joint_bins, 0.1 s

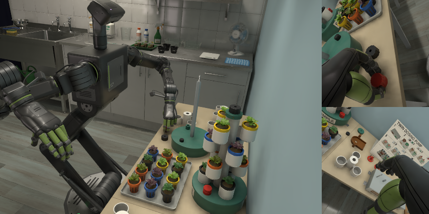R joints 109 124 -70 106 100 -92 -16, 202 -581 315, 0 -2 -100, 100 -1 0, 96, tips 15 -12 123, 21 106 124, 4 106 125, -13 107 122, -28 104 102. L joints 52 60 -81 124 66 -43 -8, 337 126 22, 0 0 -100, -34 94 0, 28, tips 15 -25 124, 24 -68 125, 7 -67 126, -10 -40 66, -22 -39 60. Torso joints 382. Base. Camera 649 -1027 734, -26 86 -44, 95 32 6

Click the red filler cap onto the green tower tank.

128 128 128 128 128 128 128 255 128 128 128 128 128 128 128 128 128 128 128 128 128 128 128 128 128 128 128 128 128 128 34 128 130 128 128 129 128 128 127 128 128 128 128 128 128 128 128 128 128 128
